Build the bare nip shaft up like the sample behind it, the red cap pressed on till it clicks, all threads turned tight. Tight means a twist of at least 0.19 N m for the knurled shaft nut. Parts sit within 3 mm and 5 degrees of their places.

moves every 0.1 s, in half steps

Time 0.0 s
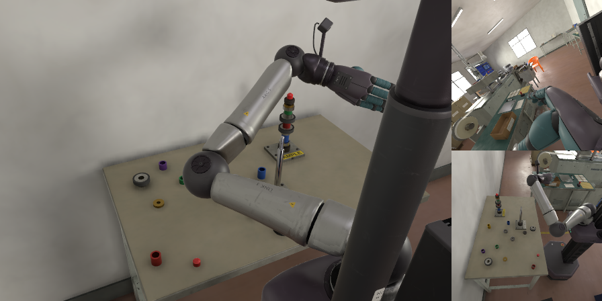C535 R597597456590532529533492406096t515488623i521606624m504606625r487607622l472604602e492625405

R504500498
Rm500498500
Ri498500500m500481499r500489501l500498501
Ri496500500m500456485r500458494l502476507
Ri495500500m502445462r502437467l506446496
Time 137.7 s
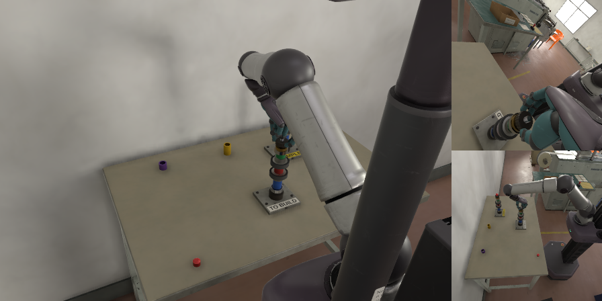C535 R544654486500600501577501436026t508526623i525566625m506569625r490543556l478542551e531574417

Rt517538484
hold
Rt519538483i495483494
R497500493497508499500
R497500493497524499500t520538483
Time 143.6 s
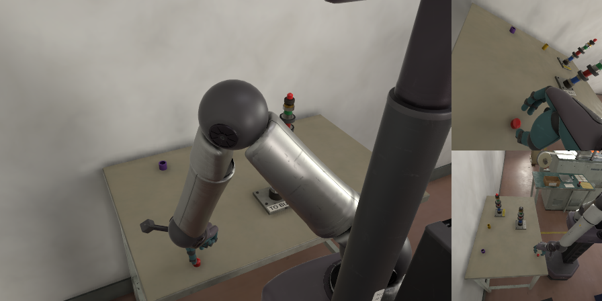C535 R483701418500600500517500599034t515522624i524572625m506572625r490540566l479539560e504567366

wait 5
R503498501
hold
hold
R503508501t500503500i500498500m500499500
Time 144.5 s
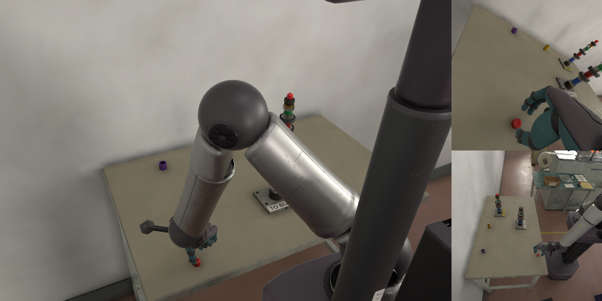C535 R482701418501600500516500599034t515522624i524572625m506572625r490540566l479539560e504567366

R503518501t501508499i500496499m500497499r500500499l500500499
R502530499t500503500i500499500m500499500r500500501l501500500
R502536499t500506499i500497499m500497499r500500499l501500499
R502532499t500499500i499500500m501500500r500500501l501500500
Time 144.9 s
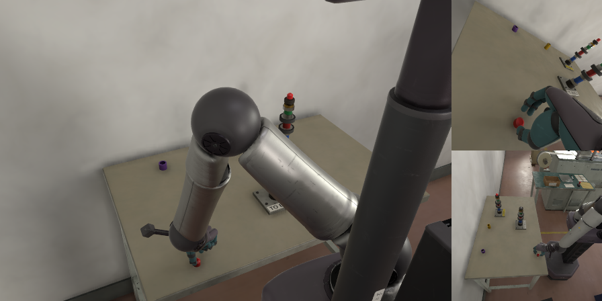C535 R482705418501600500516500599027t515527624i524569625m506569625r490540566l479539559e501571366

R504526498t500505499i499498499m500497499r500500499l500500499
R504516498t500507501i500491501m500491501r500500501l500500501
Rt500508501m500490501
Rt500502501i500491501m500494501
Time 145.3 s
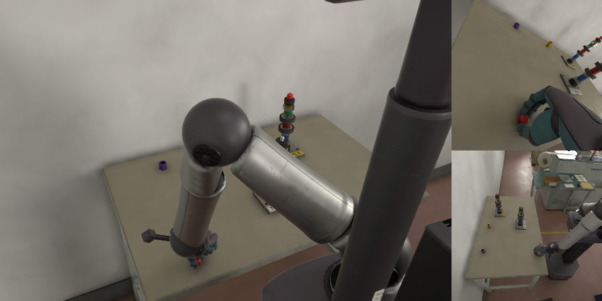C535 R483708418501600500516500599015t515532625i524562626m506563626r490540566l479539560e498574365

R502502499t500502499i500500499m500499499
Rt501508497i499500499m500498498r500500498l500500498
Rt501514495i499498498m500496497r500500497
Ri499496498m500495497r500500497l501500497
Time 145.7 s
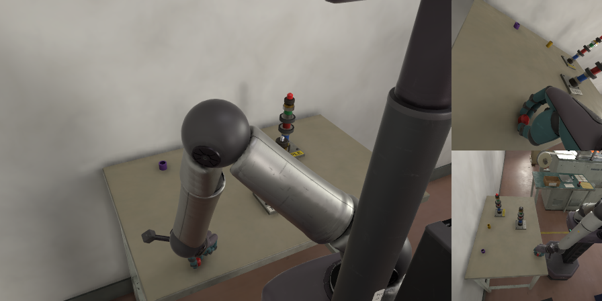C535 R482708418501600500516500599014t515533624i523562626m506563625r490540565l479539559e498574365

Rt501512496i499494498m500493497r500500497
R502490499m500492497r500500497l501501497
R502476499r500500497
R504458500r500500497l500500498
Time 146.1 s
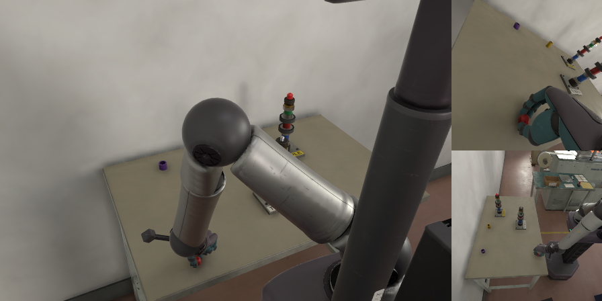C535 R482708418501600500516500599013t516534624i523562625m507563625r490540561l479540555e499573365

R506444504501502502500r500500497l500500498
R516436515500504500500
R529432531500508500500r500501498l500501498
R546428547500510500500
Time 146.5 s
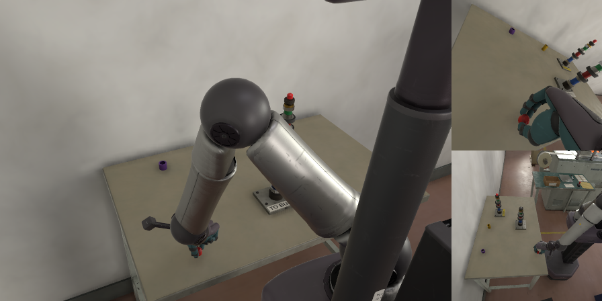C535 R484698420500600500517500598013t516534624i523561625m507563625r491540558l479540553e506565367

R560420563500514500500
R568414572500514500500t500512497r499501499l500501499
R573408579500516500500
R579408580500516500500
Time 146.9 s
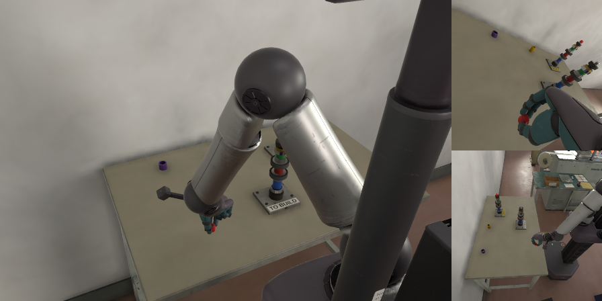C535 R492687429500600500524500597013t516534624i523561625m507563625r490541557l479541552e519556372

R579408580500518500500m499493498r500501499
R581410580500518500500
R581412580500518500500
R582412579500516500500
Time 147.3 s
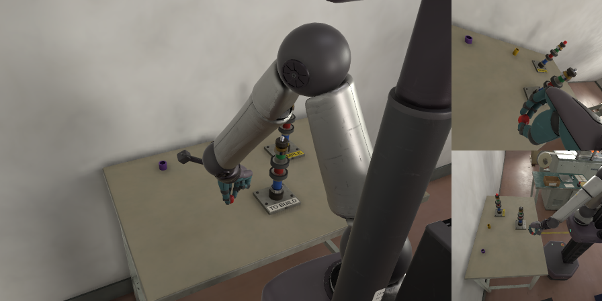C535 R506671444500600500534500594013t515534624i523561625m506563625r490542556l478542551e533549374

R583414581500516500500
R586418582500516500500
R589422583500518500500
R590426586500518500500
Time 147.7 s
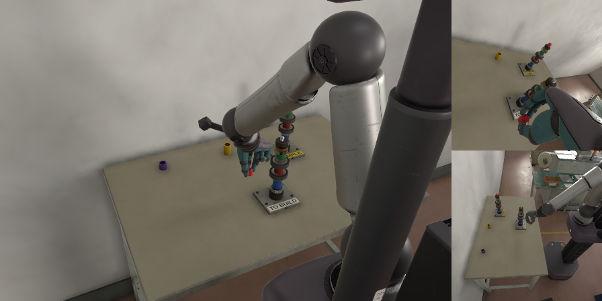C535 R519658457500600499542500591013t515534624i523561625m506563625r490542556l478542551e543546375

R590432591500518500500
R587442594502518499500
R586454597502518499500
R579468591502516499500
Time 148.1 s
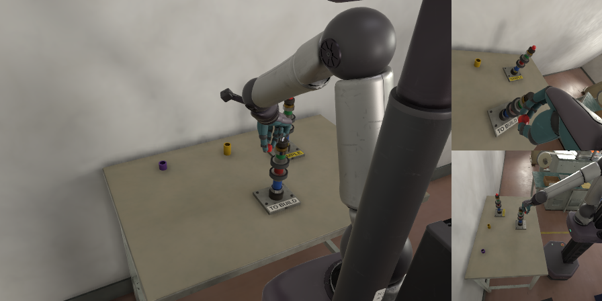C535 R533648471500600499551500586013t515534624i523561625m506563625r490542556l478542551e547546378

R568478581501512502500
R553488564501510502500
R539494546
R524498529502504499500
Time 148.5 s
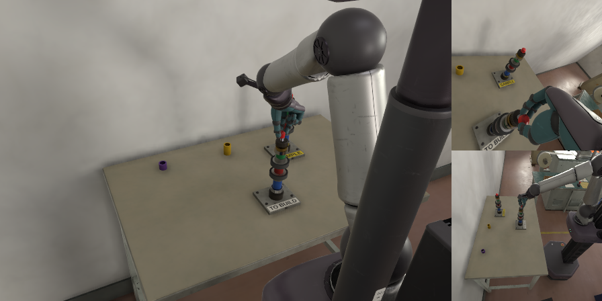C535 R542646482500600499556501583013t515534624i523561625m506563625r490542556l478542551e546548385

hold
hold
hold
hold
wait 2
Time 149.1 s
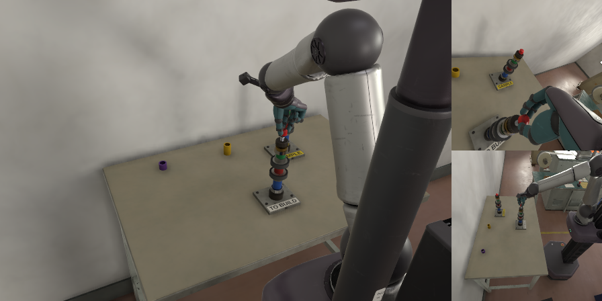C535 R543646485500600500557500582013t515534624i523561625m506563625r490542556l478542551e546548386

hold
hold
R501500497
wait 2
R503498497
hold
Rt499512496i500496499r500501500
R502504499
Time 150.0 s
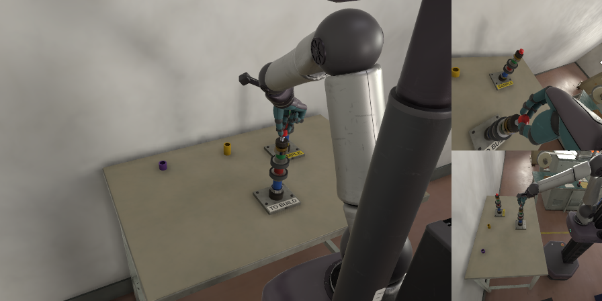C535 R543646485500600500557500582013t515534624i524561625m506563626r490543556l478542551e546548386

R502512499
R502516499
R501514497
R501510497
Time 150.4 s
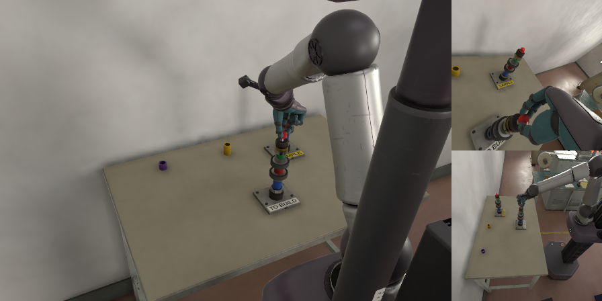C535 R543648485500600500557500582013t515534624i524561625m506563626r490543556l478542551e545549387

Rt501512496m500492496
hold
hold
R502502499
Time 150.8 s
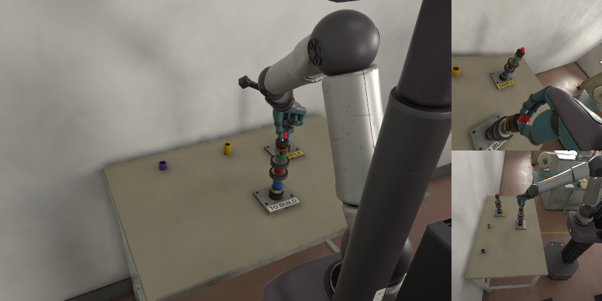C535 R543648485500600500557500582013t514535624i524561625m506564625r490543556l478542551e545549387

R500500500
hold
R499500498
R500500496
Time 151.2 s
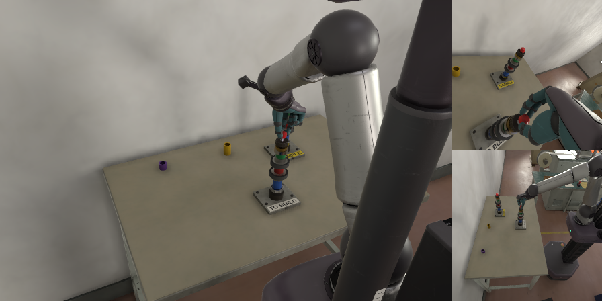C535 R543648485500600500557500582013t515534624i524561625m506563625r490543556l478542551e545549387

R502500495
hold
R507498497
hold
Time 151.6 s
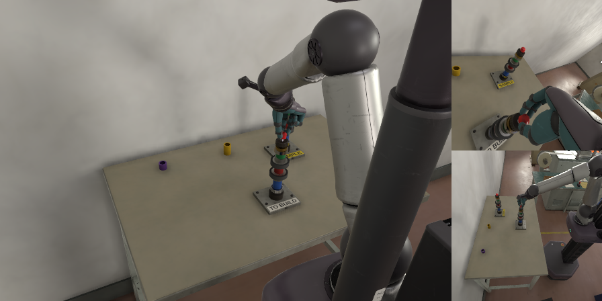C535 R543648485500600500557500582013t515534624i524561625m506563625r490543556l478542551e545549387

R507498501
hold
R503498503
hold
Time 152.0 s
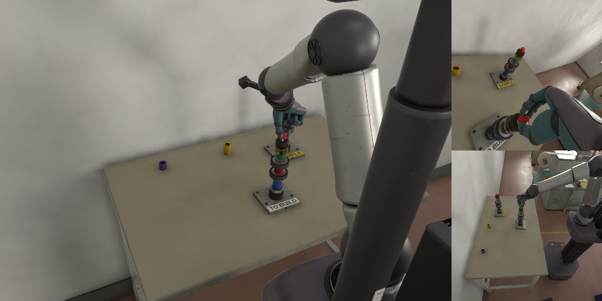C535 R543648485500600500557500582013t515534624i524561625m506563625r490543556l478542551e545549387

R501500502
R502500499
R501502497
hold
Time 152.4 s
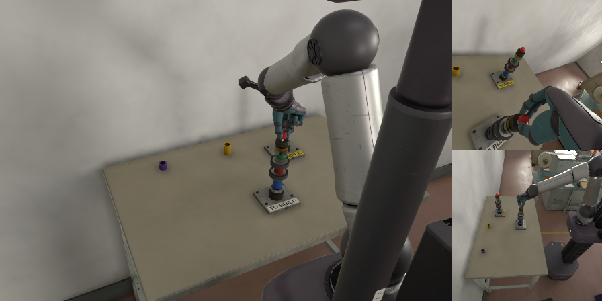C535 R543648485500600500557500582013t515534624i524561625m506563625r490543556l478542551e545549387

Rt501512496i498495498m500492497
R504500498
hold
hold
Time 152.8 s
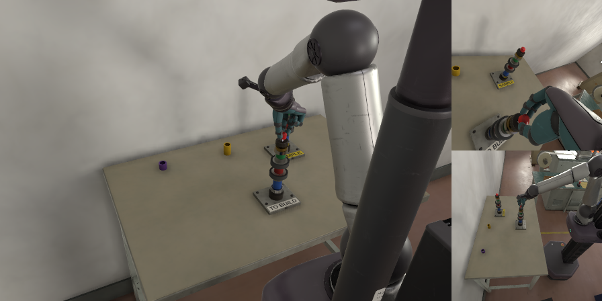C535 R543648485500600500557500582013t515534624i523561625m506563625r490543556l478542551e545549387

hold
R502504499
R502506499t501510497i500496499m500494498
Rt500503499i500499500m500498499
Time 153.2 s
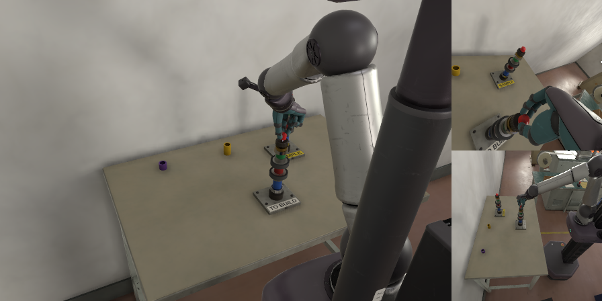C535 R543649485500600500557500582013t516534624i524561625m506563625r490543556l478542551e544549387

Rt500499500i500501500m500501500
R504498498t500497500i499503500m500503500
R504494498t500497500i500504500m500504500
R504486498i500503500
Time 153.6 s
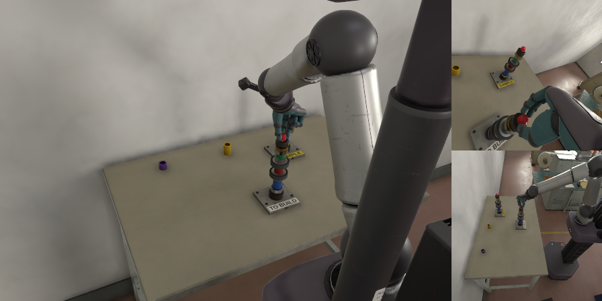C535 R543649485500600500557500582020t515530624i523565625m506566625r490543556l478542551e544549387

R504476498t500504500i501496500m500495500r500497510l501498508
R504472498i500496500m500495500
R504474500i500496500m500495500
R503482501t499504500i500496500m500495500
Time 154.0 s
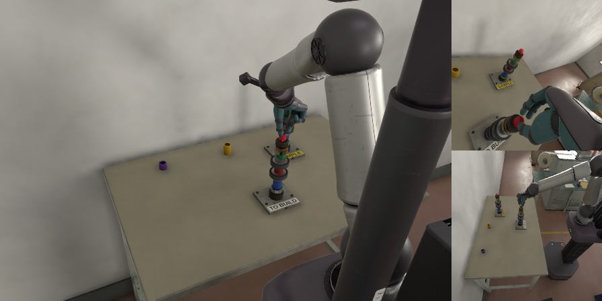C535 R544645485500600500557500582012t516534624i524561625m506561625r490540566l479539559e546548386

Ri500496500m500495500
R502494499t500503500i500496500m500495500
Rt500504500i500495500m500495500
Rt500504500i500495500m500495500
